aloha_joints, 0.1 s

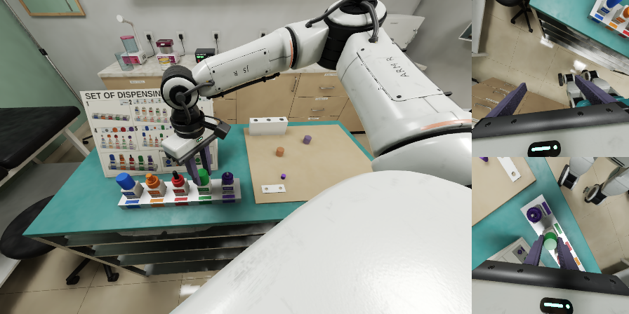R joints 113 34 -112 108 -75 76 50, 424 -133 106, 0 0 -100, -31 95 0, 35. L joints 122 71 -91 121 115 -109 54, 330 310 250, 0 0 -100, 0 -100 0, 128. Torso joints 371. Base. Head -36 46. Camera 135 -47 481, 56 -41 -72, -59 -81 0
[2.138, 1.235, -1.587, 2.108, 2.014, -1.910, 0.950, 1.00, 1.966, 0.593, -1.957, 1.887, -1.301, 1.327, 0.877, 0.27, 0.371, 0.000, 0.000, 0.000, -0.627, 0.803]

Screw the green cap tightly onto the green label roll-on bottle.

[2.138, 1.235, -1.586, 2.107, 2.015, -1.911, 0.949, 1.00, 1.998, 0.582, -1.995, 1.887, -1.278, 1.299, 1.331, 0.22, 0.371, 0.000, 0.000, 0.000, -0.627, 0.803]
